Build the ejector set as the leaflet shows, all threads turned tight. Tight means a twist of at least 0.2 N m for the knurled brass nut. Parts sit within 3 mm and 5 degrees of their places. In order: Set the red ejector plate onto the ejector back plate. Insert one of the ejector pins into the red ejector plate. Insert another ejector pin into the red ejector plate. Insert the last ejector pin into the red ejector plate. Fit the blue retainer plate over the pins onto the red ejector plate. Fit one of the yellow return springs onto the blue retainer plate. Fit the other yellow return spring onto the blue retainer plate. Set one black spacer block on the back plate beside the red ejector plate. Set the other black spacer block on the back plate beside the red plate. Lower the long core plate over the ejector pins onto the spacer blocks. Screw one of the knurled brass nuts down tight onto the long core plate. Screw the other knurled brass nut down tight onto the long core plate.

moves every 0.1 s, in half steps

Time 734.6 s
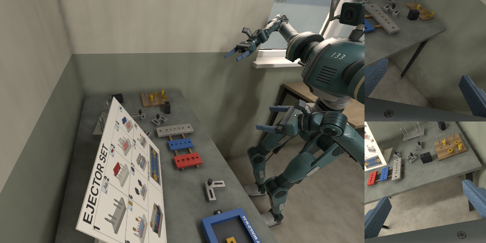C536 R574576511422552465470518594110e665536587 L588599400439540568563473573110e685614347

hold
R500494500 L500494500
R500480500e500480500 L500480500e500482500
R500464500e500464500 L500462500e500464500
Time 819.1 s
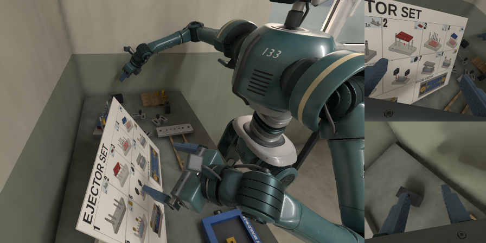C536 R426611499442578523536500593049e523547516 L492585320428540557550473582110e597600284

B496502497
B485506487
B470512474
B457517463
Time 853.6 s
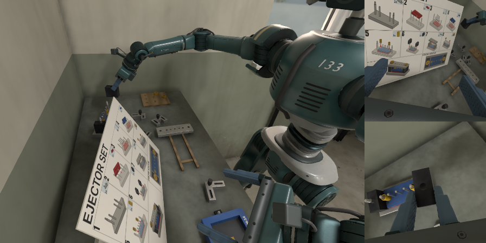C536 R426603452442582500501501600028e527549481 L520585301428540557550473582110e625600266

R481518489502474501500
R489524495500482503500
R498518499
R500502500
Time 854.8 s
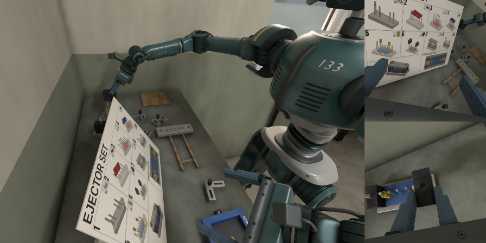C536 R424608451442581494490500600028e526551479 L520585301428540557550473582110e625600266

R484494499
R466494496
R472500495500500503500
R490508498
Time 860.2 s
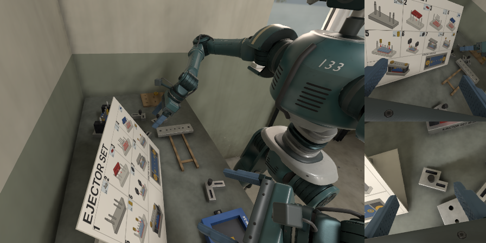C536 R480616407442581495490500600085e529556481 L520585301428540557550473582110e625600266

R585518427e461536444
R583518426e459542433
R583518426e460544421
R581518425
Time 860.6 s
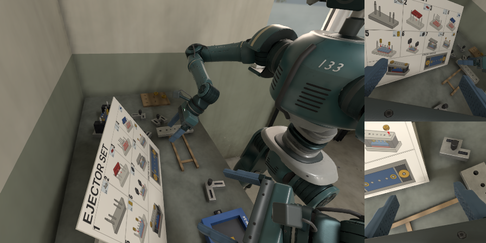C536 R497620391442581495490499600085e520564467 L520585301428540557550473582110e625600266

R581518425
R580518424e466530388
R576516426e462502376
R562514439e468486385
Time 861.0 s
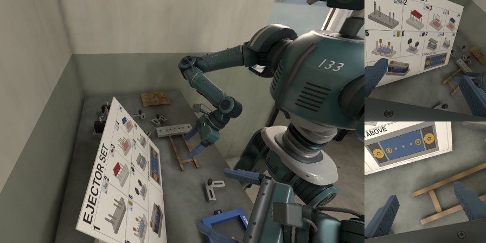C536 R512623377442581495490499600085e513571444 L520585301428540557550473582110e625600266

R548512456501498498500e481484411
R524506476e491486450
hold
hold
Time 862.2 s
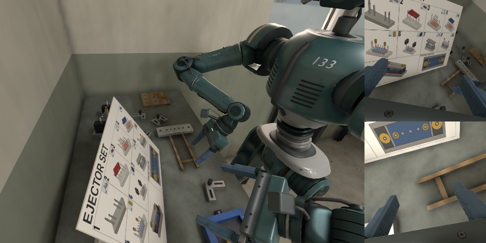C536 R519625373442581494488499599085e508569437 L519585306427540556549473583110e625600272

B499474509
B499471510
B499468510
B499466511
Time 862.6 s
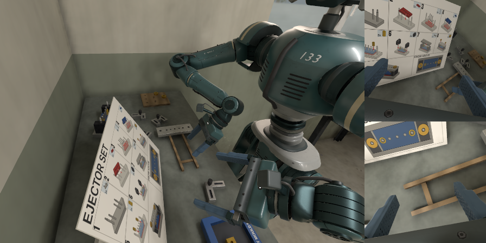C536 R516625382442581493485499599085e503569445 L518585315426540554546473584110e625600284

B499464512
B499462513
B498461513
B498461513
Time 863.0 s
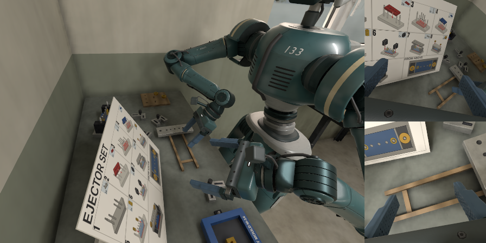C536 R512625394443581490482499598085e496569456 L516585327424540551543473586110e624600300

B499461513
B499461513
B499462513
B499463512
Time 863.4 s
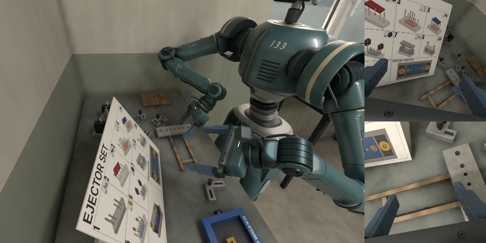C536 R507625406443581488478499598085e489569468 L514585339422540548540473588110e623600316

B499465511
B499468511
B499471510
B499473509
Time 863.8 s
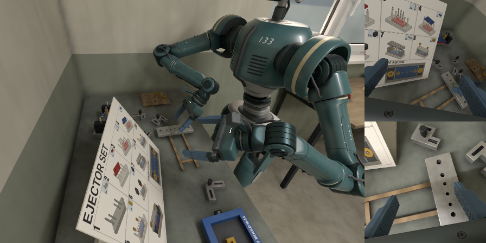C536 R502625416443581486475499597085e483569477 L512585349420540545537473589110e621600330

B499476508
B499481507
B499485505
B500489503
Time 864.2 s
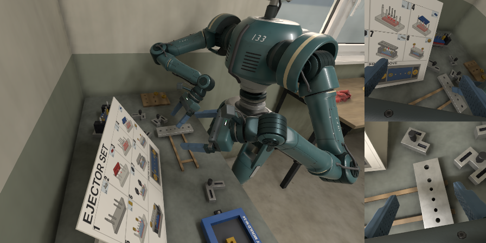C536 R499625422444581485473499596085e478569483 L510585356419540544535473590110e620600339

B500493502
hold
hold
hold
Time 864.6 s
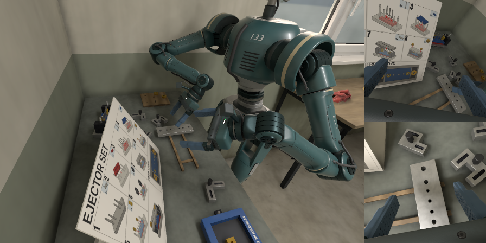C536 R499625423444581485473499596085e477569484 L510585357419540543535473590110e619600340

R500518500e500496493
R497534500e500492486
R498526499e499492487
hold
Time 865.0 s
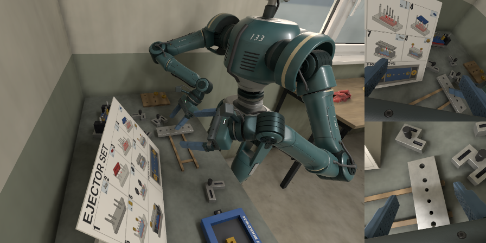C536 R498630423443581485473499596085e477567482 L510585357419540543535473590110e619600340

hold
hold
R499522502500500500486e500496493
R500544503e502498487
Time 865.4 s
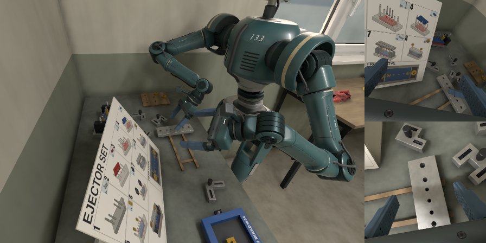C536 R498631423444581485473499596082e477567482 L510585357419540543535473590110e619600340

R499544502e504504488
R500532500e503508495
R500524500
R502520501
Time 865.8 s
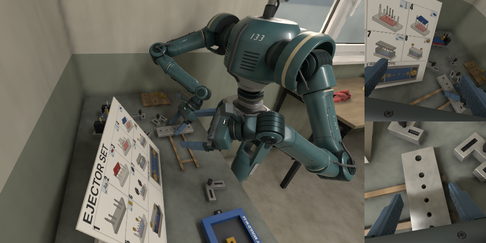C536 R498638423443581485473499596071e478568480 L510585357419540543535473590110e619600340

R502514501
hold
hold
R500498500501500498460
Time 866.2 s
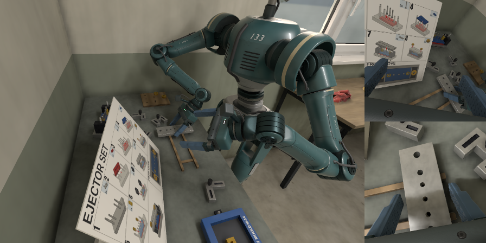C536 R499641424443581485473499596071e478569480 L510585357419540543535473590110e619600340

R500498500501500498460
R498500499500500500460
R500500500500500500460
R500500500500500500490
R500500500500500500490
R500500500500500500490
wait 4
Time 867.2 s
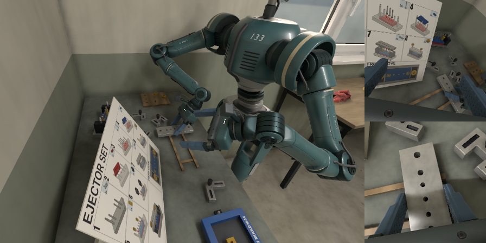C536 R499640423444582485473499596056e478569480 L510585357419540543535473590110e619600340

R500488500
R496474499
R479452495499498502500
R459438493499494502500
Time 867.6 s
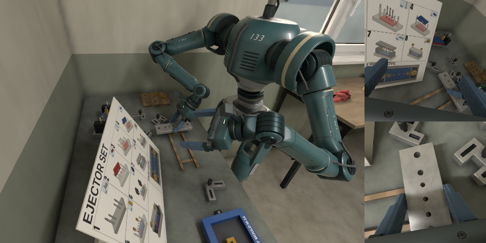C536 R496635423445582485471499596056e477566482 L510585357419540543535473590110e619600340

R434434490499490502500
R417440486499486502500e481428548
R408446482499484502500e487434550
R407450479499480502500e492440553
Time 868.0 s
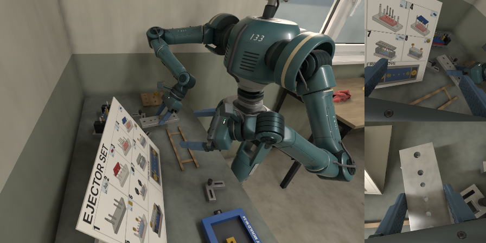C536 R478624420447582479461499592056e473553492 L510585357419540543535473590110e619600340

R407452479499476502500e497446549
R407452476499474502500e500452546
R408454475499470502500e501462537
R408456475498466503500e504462532
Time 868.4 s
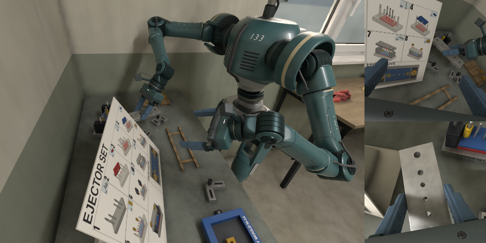C536 R458615415454582467443500582056e473543501 L510585357419540543535473590110e619600340

R414464479500464503500e503464519
R422468482500464503500
R431472484499464502500
R438478491499464502500
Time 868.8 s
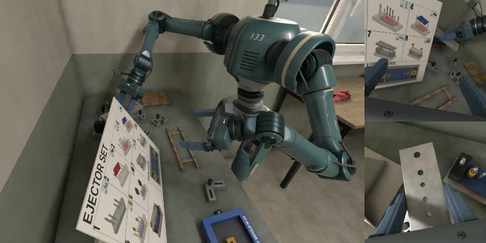C536 R442610411464582455423501564056e474537505 L510585357419540543535473590110e619600340

R445482495499464502500
R448482501500464503500
R454488507500464503500
R458492512499464502500
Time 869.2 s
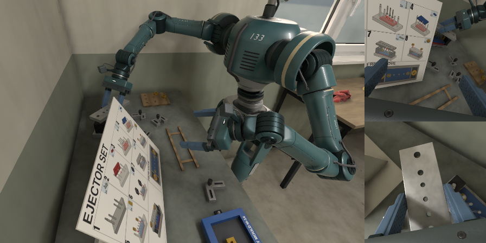C536 R431608412477582447409501541056e474538505 L510585357419540543535473590110e619600340

R463496521499464502500
R469498527499462502500
R475502536499462502500
R479506544499464502500
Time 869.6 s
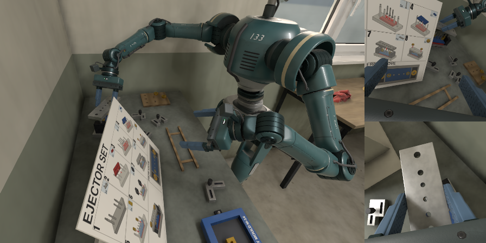C536 R425609418492581442401501515056e474546507 L510585357419540543535473590110e619600340

R484510557499464502500
R490514564499464502500
R494522554499474502500
R498526535499484502500
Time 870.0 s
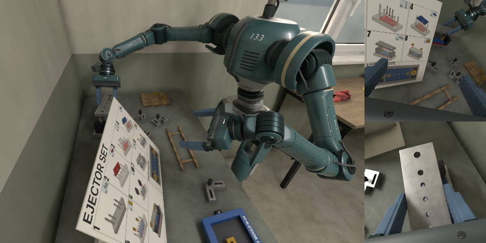C536 R423614430504580441400501494056e475552510 L510585357419540543535473590110e619600340

R501516516500492500500
R501502506
hold
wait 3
R502492501
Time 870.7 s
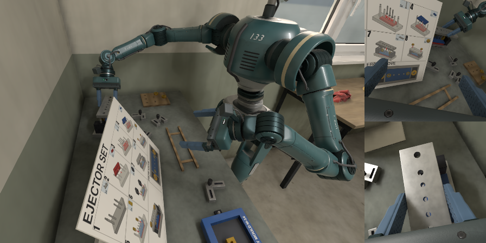C536 R423616431506581441400501491056e475553510 L510585357419540543535473590110e619600340

R502490501
hold
hold
hold
R481498496
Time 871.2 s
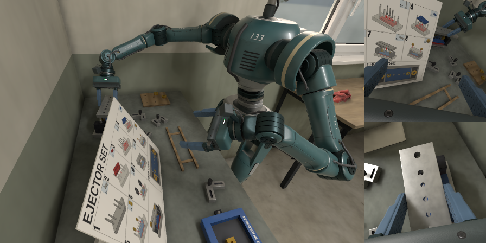C536 R423616431506581441400501491056e475553510 L510585357419540543535473590110e619600340

R462504491499498502500
R470510491
R492516497
R502510501
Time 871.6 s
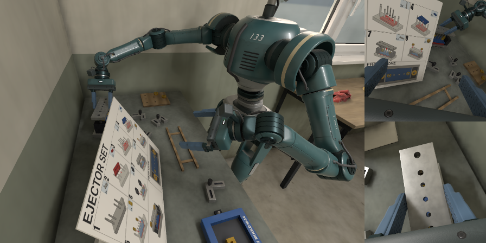C536 R417619429506580441400500490056e475556503 L509585357419540543535473590110e619600340

R503512502
hold
hold
R503504502
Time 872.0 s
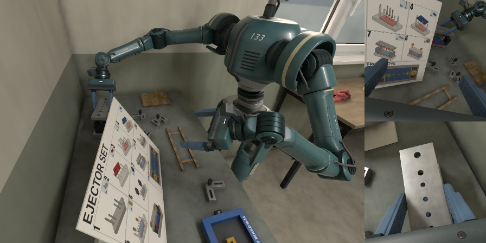C536 R417619429506580440400500490056e475556503 L510585357419540543535473590110e620600340

R503496502501500498500
R503494502
hold
hold
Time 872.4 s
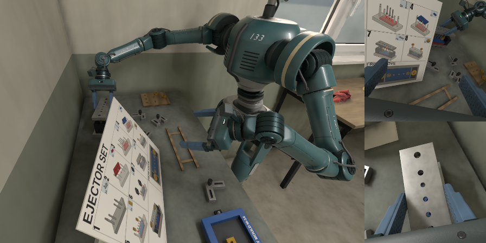C536 R418619430506581441400501490056e475556503 L510585357419540543535473590110e619600340

hold
hold
hold
R500488500
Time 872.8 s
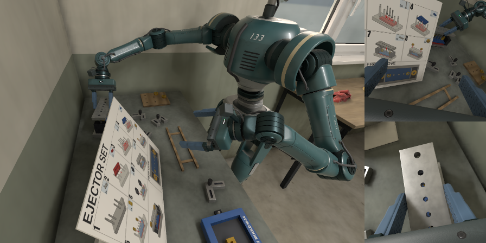C536 R418619430506581441400501490056e475556503 L510585357419540543535473590110e619600340

R498488499
hold
hold
hold
R502492504
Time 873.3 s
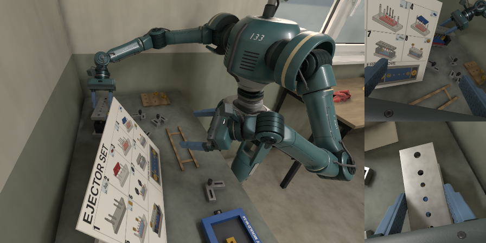C536 R417618429506581441400501490056e475556503 L510585357419540543535473590110e619600340

R503494507
R503498507
R502504504
hold
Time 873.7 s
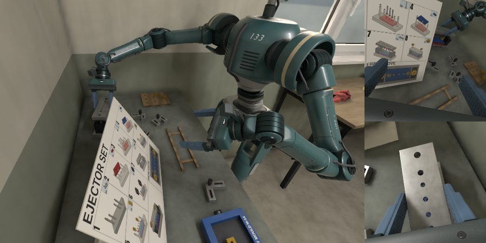C536 R418619430506581441400501490056e475556503 L510585357419540543535473590110e619600340

hold
hold
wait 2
R500496503
hold
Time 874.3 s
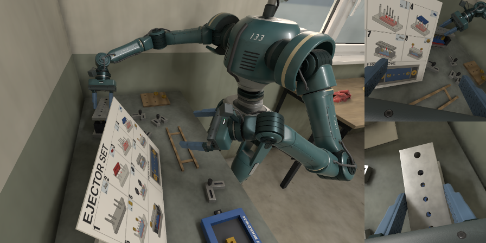C536 R418620430506581441400501490056e475556503 L510585357419540543535473590110e619600340

hold
R502494501
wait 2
R502502501
R502510501
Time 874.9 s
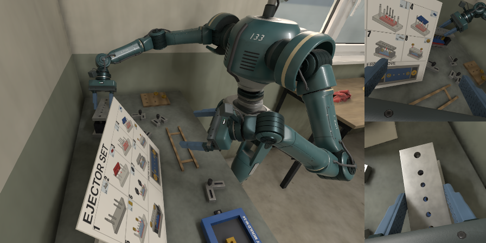C536 R418621431506581441400501490056e475557503 L510585357419540543535473590110e619600340

R502516501
R500512500
R502514501
R502512501498500499514
